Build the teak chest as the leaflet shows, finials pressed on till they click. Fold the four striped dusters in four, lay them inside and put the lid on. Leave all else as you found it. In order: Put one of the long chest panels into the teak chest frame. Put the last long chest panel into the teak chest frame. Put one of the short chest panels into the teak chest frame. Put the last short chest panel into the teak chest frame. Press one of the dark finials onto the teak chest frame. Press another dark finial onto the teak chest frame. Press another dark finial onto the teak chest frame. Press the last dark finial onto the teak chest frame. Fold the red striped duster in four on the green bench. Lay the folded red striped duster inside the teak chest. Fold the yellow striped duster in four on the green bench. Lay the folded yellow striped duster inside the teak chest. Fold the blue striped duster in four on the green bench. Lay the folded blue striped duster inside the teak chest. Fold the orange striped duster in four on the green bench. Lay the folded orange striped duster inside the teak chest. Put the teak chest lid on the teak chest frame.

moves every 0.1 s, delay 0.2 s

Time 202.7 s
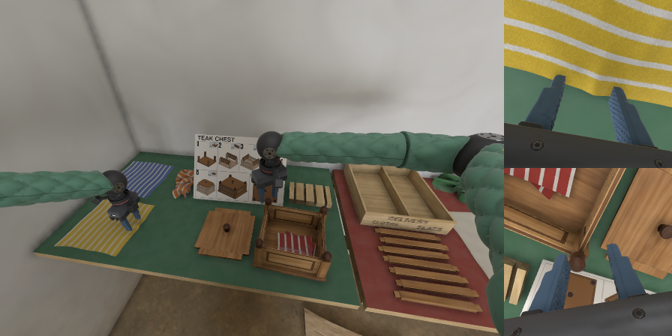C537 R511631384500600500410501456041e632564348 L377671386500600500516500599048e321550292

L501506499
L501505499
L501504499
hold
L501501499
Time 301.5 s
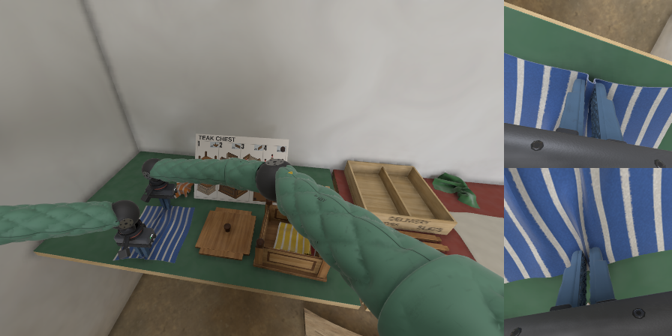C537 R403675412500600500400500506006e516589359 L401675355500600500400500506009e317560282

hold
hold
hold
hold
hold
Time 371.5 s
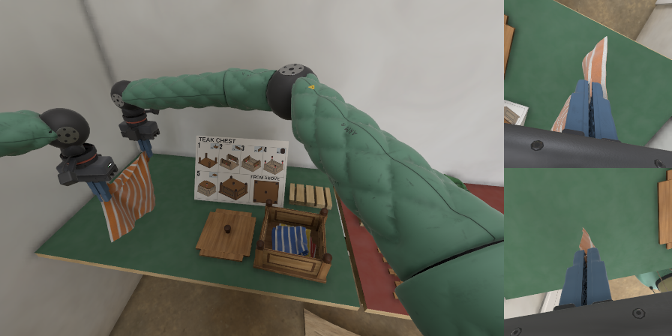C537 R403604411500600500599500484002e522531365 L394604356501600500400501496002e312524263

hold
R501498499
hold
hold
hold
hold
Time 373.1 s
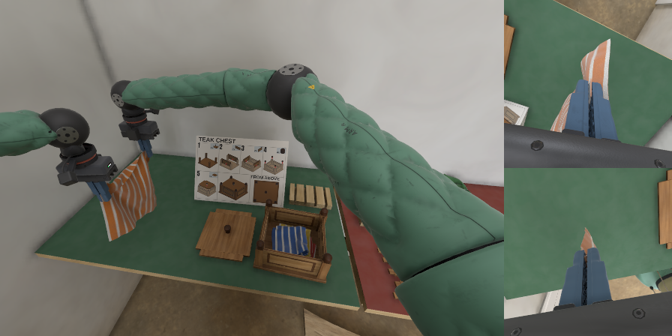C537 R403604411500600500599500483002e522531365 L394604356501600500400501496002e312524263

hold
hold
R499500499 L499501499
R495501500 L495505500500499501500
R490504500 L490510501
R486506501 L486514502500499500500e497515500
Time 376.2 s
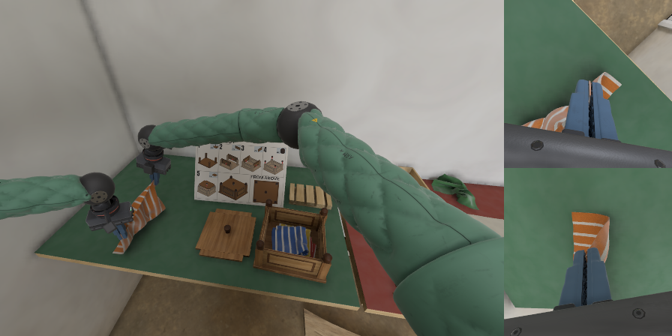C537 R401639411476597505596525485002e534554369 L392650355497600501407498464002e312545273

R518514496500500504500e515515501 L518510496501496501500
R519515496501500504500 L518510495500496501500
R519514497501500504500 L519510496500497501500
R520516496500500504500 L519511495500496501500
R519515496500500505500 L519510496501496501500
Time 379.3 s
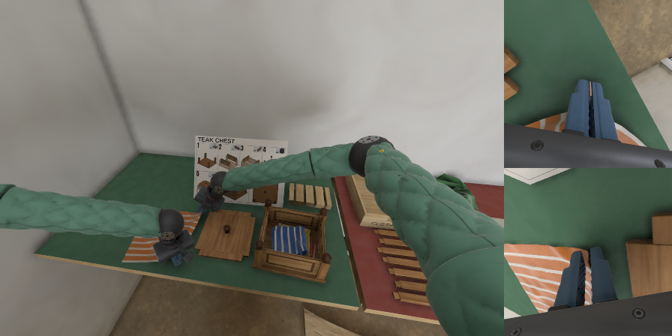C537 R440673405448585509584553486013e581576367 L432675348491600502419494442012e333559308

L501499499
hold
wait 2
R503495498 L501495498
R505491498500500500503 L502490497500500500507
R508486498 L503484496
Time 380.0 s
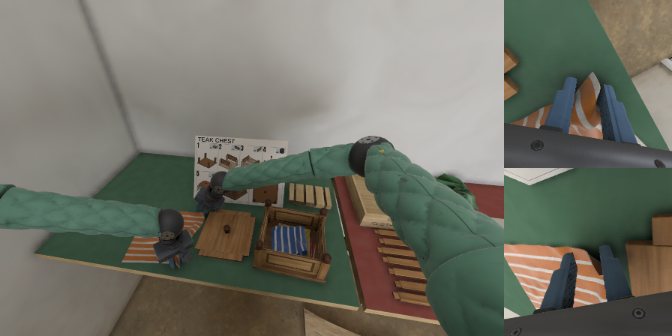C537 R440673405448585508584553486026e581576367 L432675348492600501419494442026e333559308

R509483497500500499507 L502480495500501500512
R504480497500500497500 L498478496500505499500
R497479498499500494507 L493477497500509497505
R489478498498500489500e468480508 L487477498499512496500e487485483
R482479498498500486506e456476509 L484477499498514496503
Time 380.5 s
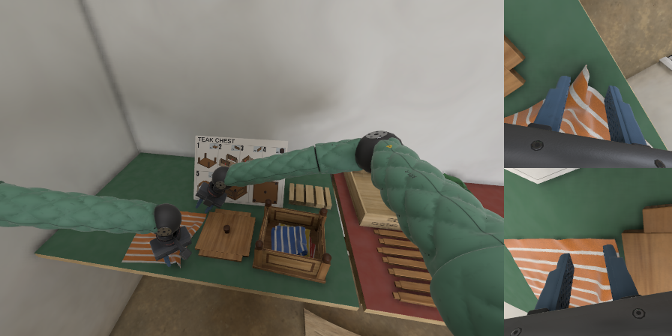C537 R442666404451586508585550486040e582569368 L431666346493600502416495446043e328554303

R478479500498499485500 L483480500498515496500
R477481500498499484500 L483485501499516497500
R473487501498498484500 L482491504500516499500
R469494502499496485500 L481496505500516500500
R469499502499495487500e437503495 L482499505500515500500
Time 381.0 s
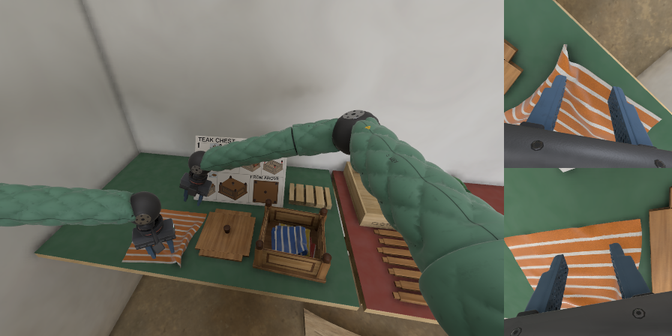C537 R432656405475597504596525485046e557557371 L422656347501600500404501472046e321547291

R471499501499496489500e440503493 L484499505500513501500
R477499501499497491500 L488499503500511501500
R483499500500497493503 L491498502500508500500
R488498500500498495500 L494497501500506500500e501499500
R493499500500499497500 L497498500500504501500e502499503
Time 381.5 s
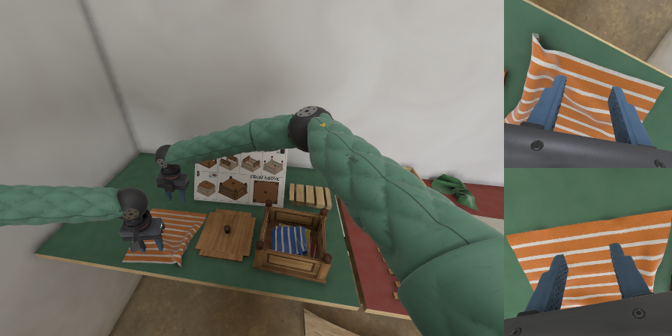C537 R417656406496600500600504492046e532556369 L414656350500600500400500496046e319546286

L500499500e502502504
R500497499 Le501502503
L501499499
hold
hold
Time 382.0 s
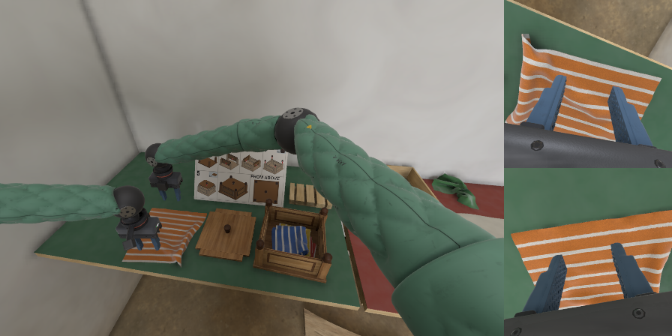C537 R414655406500600500600500494049e528557368 L412656350500600500400500501046e319545286

hold
hold
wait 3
L501499500
hold
hold
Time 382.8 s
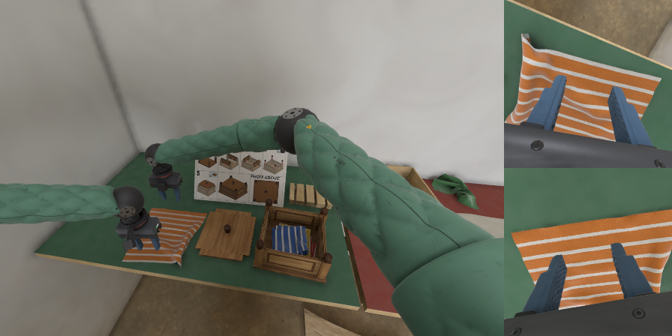C537 R414655406500600500600500494049e528557368 L412656350500600500400500500046e319545286

hold
R502502499 L502502499
R502507499 L502506500
R503513499500501500500 L502512501
R503518499500502500500e488517496 L502518502500501500500e506509512
R504524499501503500500 L502523503e506512513
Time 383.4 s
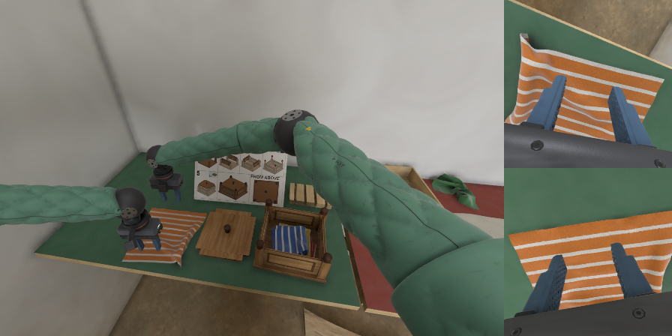C537 R414659407500600500600500493049e528559368 L412659351500600500400500501046e319547288

R504525499501503500500 L502525503e508513514
R505523498500503500500 L502523502501501500500e508511514
R504518498500502500500 L502517502
R503510499 L502510502
R502508499 L501508499500500500500
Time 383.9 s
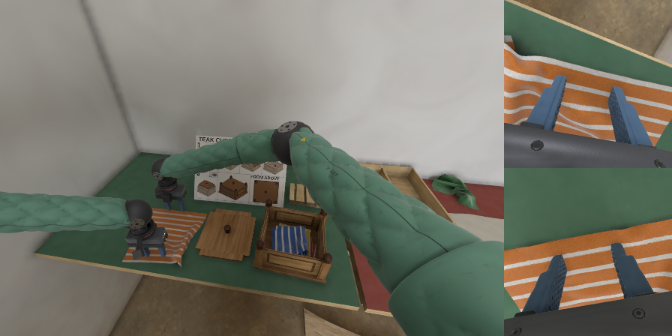C537 R416672406500600500599500488049e526566367 L413672353500600500400500502046e323551293

R501506499 L501506499e502510503
R501505499 L501505499e501513501
R501505499 L501506499e500517499
R501505499 L501505499e500515499
R501501499 Le501508501
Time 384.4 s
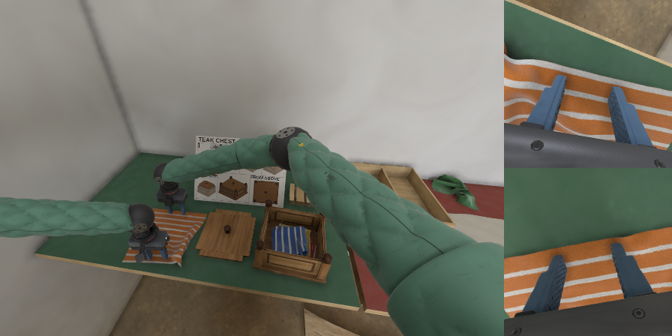C537 R416677406500600500599500488049e525569366 L413676353500600500400500502046e322557293

R501501499500501500497
hold
R501501499500500500500
hold
hold
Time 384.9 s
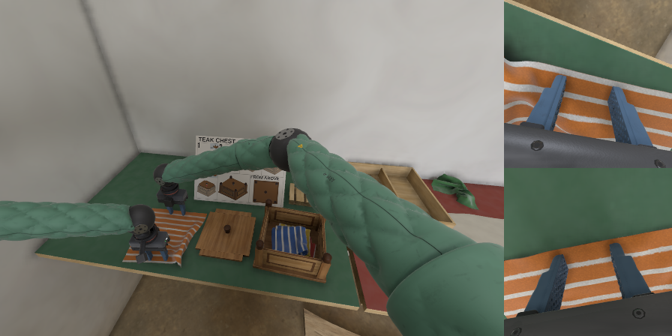C537 R416677407500600500599500488046e525570366 L413677353500600500400500502046e322558293

R501501499500500500493 L501500499500500500493
hold
hold
hold
R502501499500500500492 L501500499500500500492
hold
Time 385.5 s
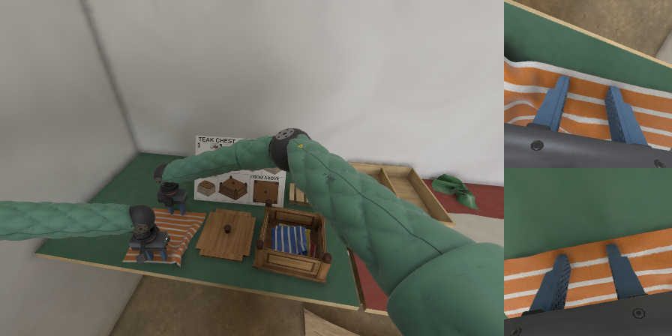C537 R416677407500600500599500488040e525570367 L413677353500600500400500502040e322558293

hold
hold
R501501499500500500493 L501500499500500500493
hold
hold
hold
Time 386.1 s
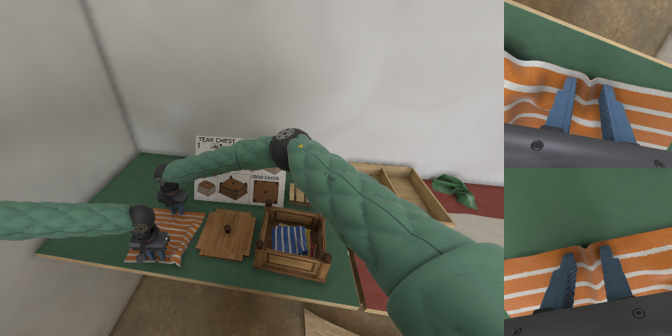C537 R416677407500600500599500488026e525570367 L413677353500600500400500502025e322558293

R501501499500500500492 L501500499500500500493
hold
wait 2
R502501498500500500493 L501500499500500500493
hold
hold
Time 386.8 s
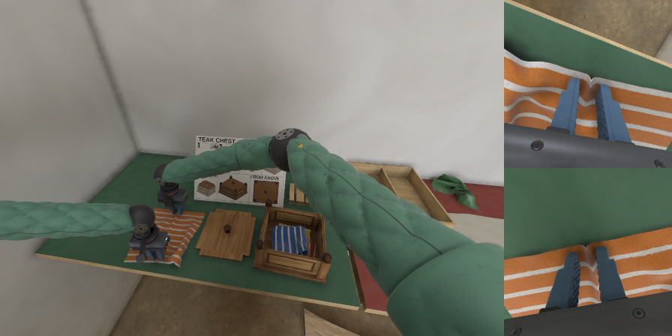C537 R416677407500600500599500488013e525570367 L413677353500600500400500502012e322558293

hold
R501501499500500500495 L501500499501500500495
hold
R501501498500500500503 L501500499500500500503
hold
R501501499500500500495 L501500499500500500495
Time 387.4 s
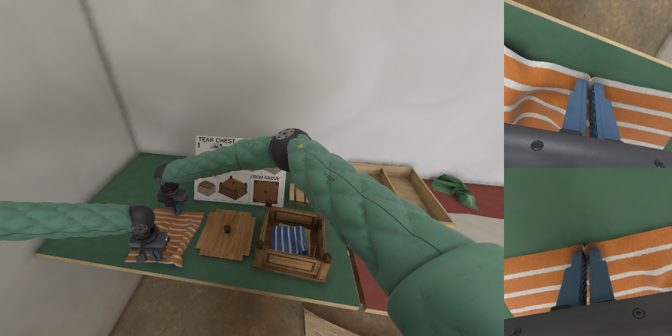C537 R416677407500600500599500488005e525570367 L413677353500600501400500503005e322558292

hold
hold
hold
hold
hold
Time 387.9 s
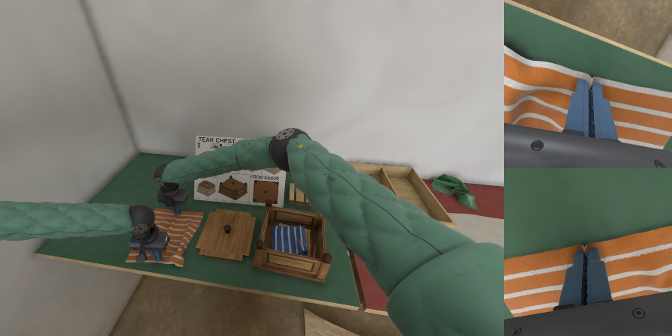C537 R416677407500600500599500488002e525570366 L413677353500600500400500503002e322558292

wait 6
R501497499 L501496499
R501492499 L500491499
R500484500 L499483499500501500500
R500476501e494492499 L497476499500502500500
R501471501 L496472499500503500500
R500471502 L496472498500503500500
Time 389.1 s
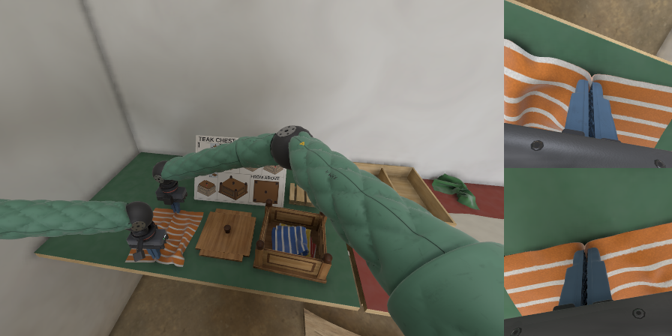C537 R416672406500600500599500488002e526566366 L412671353501600500400501504002e320556289

R497472503 L493473499500503501500
R494474503e490502497 L490474500500503501500e496488492
R492475504500501500500e485494496 L488475501500503500500
R491474504 L486474502500503500500
R490474504 L485475502500503500500
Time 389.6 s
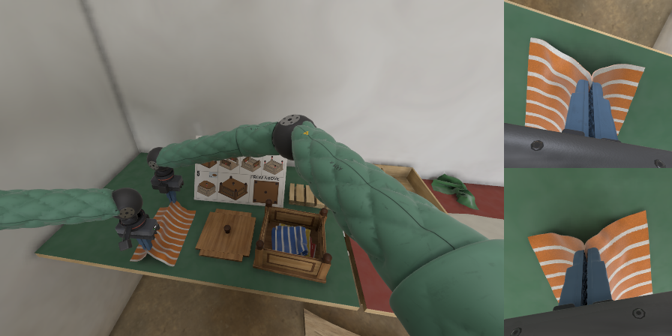C537 R413658409500600500599500487002e526559367 L407657353501600501400500510002e316549282

R490475503500501500500 L485476501500503500500
R490476503 L486476502500503501500
R492479503500501500500 L488479502499503501500
R494483503500502500500e481501495 L491483502
R497488501e484501495 L495489501500501500500e499496498
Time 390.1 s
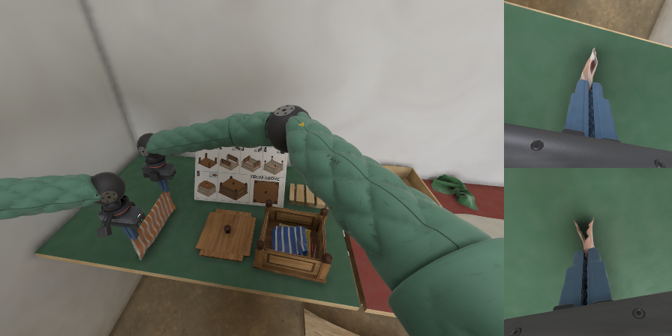C537 R407645411500600500599500486002e522554367 L399645355500600500401500515002e313545274

L498494500
hold
hold
hold
hold
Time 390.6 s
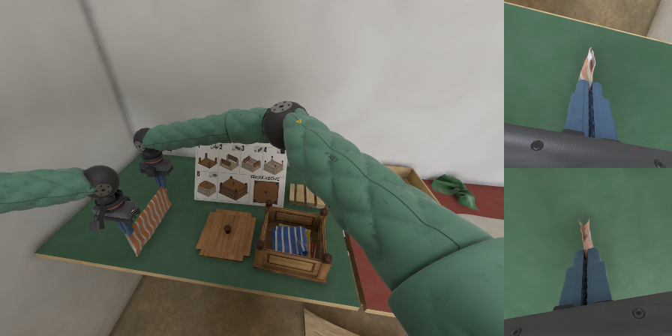C537 R406643412500600500599500484002e520552366 L397643356500600500401500516002e312544272

hold
hold
R501498499
hold
hold
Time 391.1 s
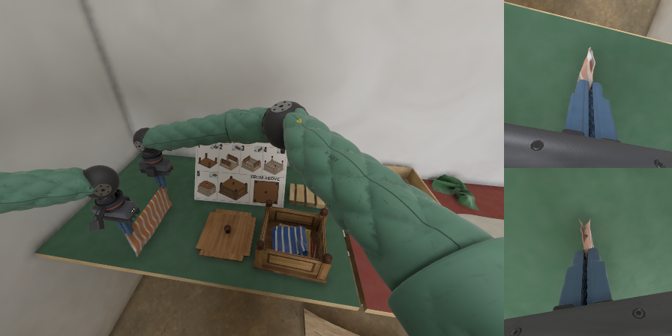C537 R406643412500600500599500484002e520552366 L397643356500600500401500516002e312544272

hold
hold
hold
hold
R502502499501500501500 L502502499500500502500
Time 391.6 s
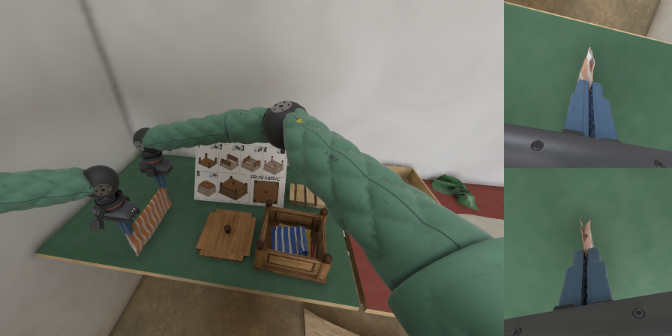C537 R406643412500600500599500484002e520552366 L397643356500600500401500516002e312544272

R503507499501500503500 L503507498501500503500
R506513498501500506500 L505514498501500506500
R508517498501500508500 L508518498501500508500
R512519498501500509500 L512518498502500509500
R514517497501500510500e521518504 L514516498502500509500e515502531
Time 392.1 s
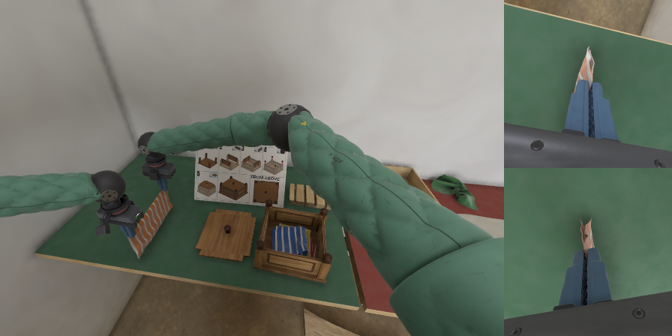C537 R407647412494600502599506484002e524554367 L398647356494600501401494516002e314545276

R515515497502500510500 L515515497501500510500e517502534
R516514496502500510500 L516514496501500510500e519507534
R516515496501500510500 L516516496502500510500e520509534
R516514497501500510500 L515515497502500510500e522508534
R516512498502500510500 L516513497502500510500
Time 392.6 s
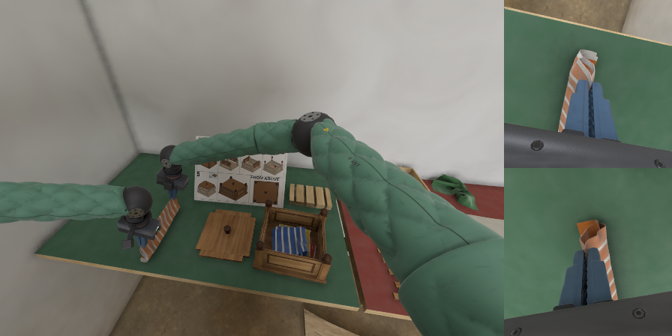C537 R415658410475597504596525485002e543561370 L406658354475597504404475515002e323547294

R517516496501500510500 L517515496501500510500
R516512496501500510500 L518512497501500509500
R518512496502500510500e523520498 L518512496502500510500
R518511496502500510500 L517511496502500510500
R518510496502500510500 L518511496502500510500
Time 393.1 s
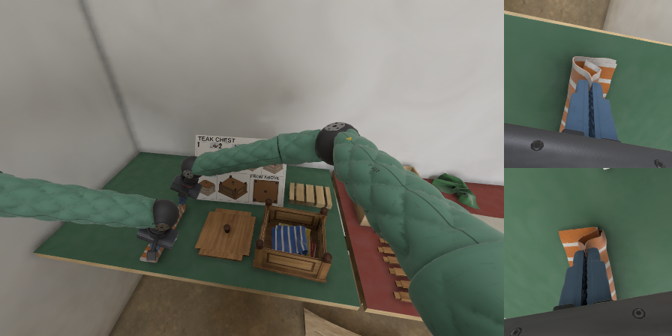C537 R423666409458591507589542486002e560569370 L414665352458591507411458514002e336550311

R518511496501500509500 L518511496501500509500
R518510497501500509500 L519510496501501509500
R518507497501500506500 L517507497501500506500
R516504496501500503500 L516504497501500503500
R512501496 L513501496500500501500
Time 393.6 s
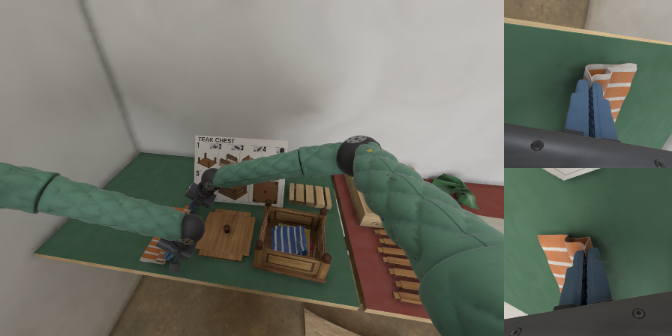C537 R432672407445583509582556487002e575577367 L423672351444583509418444513002e350557325

R511501497e504505498 L510500497e511503509
Re500504499 L506500498
L503499499
hold
hold
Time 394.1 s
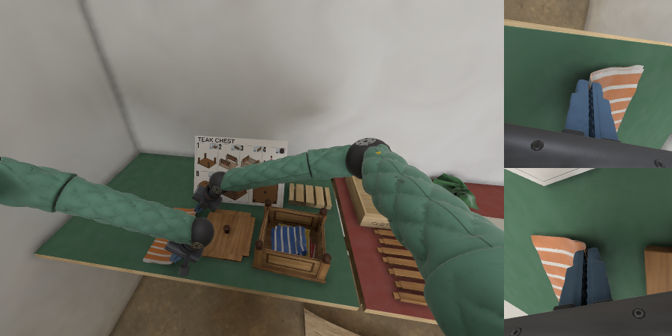C537 R436673407444582509581557487002e578577367 L427673350444582509419443513002e354559328

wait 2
R502498498500500501500
R502498499500500501510 L501498499500500500510
R501498499500500500509 L501498499500500500509
hold
L501499499
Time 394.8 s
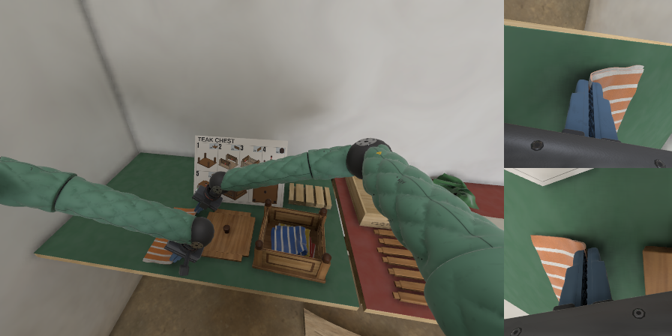C537 R436673407444582509581557487012e579577367 L427673350444582509419443513002e354558328

R501499499500500500511 L501499499500500501511
hold
hold
R501498498
hold
